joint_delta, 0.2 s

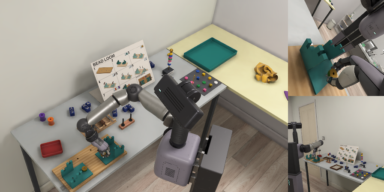R joints 101 21 58 82 -43 -87 -129, 420 -43 857, 0 0 -100, -100 8 0, 20, tips 13 22 104, 20 54 105, 5 56 105, -8 36 47. Torso joints 741. Base. Camera -48 847 2210, 22 -70 -68, -93 -35 7

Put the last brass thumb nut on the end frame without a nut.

R488500501498491507499485t501511497i499494498m500494498r500500500 B500500500
